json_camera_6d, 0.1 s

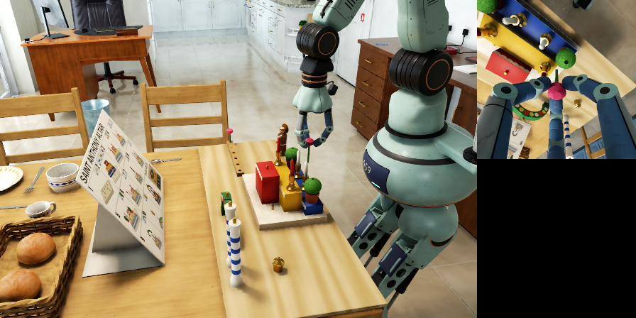R 184 -47 987, 2 88 47, 27 45 -85, 18, tips 0 -16 146, 15 8 146, -16 9 146. Base. Camera 663, -2 -88 -47
{"arm": {"position": [0.184, -0.047, 0.987], "rotation": [0.961, -0.143, 0.235, 0.275, 0.446, -0.852], "gripper": 0.018, "thumb": [0.000, -0.016, 0.146], "index": [0.015, 0.008, 0.146], "middle": [-0.016, 0.009, 0.146]}, "base": [0.000, 0.000, 0.000]}

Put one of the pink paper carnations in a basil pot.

{"arm": {"position": [0.197, -0.030, 0.981], "rotation": [0.946, -0.170, 0.277, 0.324, 0.431, -0.842], "gripper": 0.003, "thumb": [0.000, -0.015, 0.146], "index": [0.012, 0.007, 0.145], "middle": [-0.013, 0.008, 0.145]}, "base": [0.000, 0.000, 0.000]}
